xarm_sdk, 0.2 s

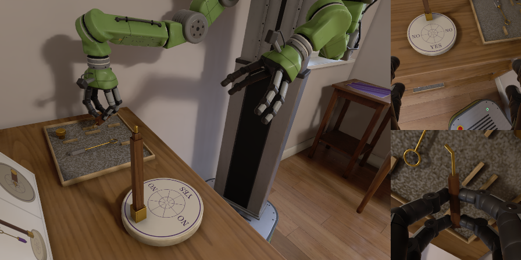R 453 -321 68, 0 0 -100, 34 -94 0, 5, tips 19 -12 145, 18 10 144, -18 10 144, -18 -11 144. L 361 89 220, 57 -40 -72, -54 -84 5, 126, tips 18 74 147, 18 -74 147, -18 -74 147, -18 74 147. Camera 882 277 430, -74 -45 -49, -56 82 10
right.set_servo_cartesian([453.4, -321.4, 68.1, -179.9, -0.1, 20.1])
right.set_gripper_position(37)
right.move_thumb(18.6, -11.8, 144.8)
right.move_index(18.4, 9.6, 143.9)
right.move_middle(-18.4, 10.4, 144.1)
right.move_ring(-18.4, -11.1, 144.5)
left.set_servo_cartesian([361.0, 88.9, 219.9, 176.3, -43.7, -29.9])
left.set_gripper_position(850)
left.move_thumb(18.4, 74.0, 146.6)
left.move_index(18.4, -74.1, 146.5)
left.move_middle(-18.4, -74.1, 146.5)
left.move_ring(-18.4, 74.1, 146.5)

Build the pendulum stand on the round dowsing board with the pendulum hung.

right.set_servo_cartesian([464.0, -307.5, 68.4, -179.9, -0.1, 35.6])
right.set_gripper_position(0)
right.move_thumb(18.6, 10.9, 132.6)
right.move_index(18.4, -21.9, 124.4)
right.move_middle(-18.4, -22.0, 124.6)
right.move_ring(-18.4, 22.1, 123.9)
left.set_servo_cartesian([360.9, 88.7, 220.0, 176.3, -43.7, -29.9])
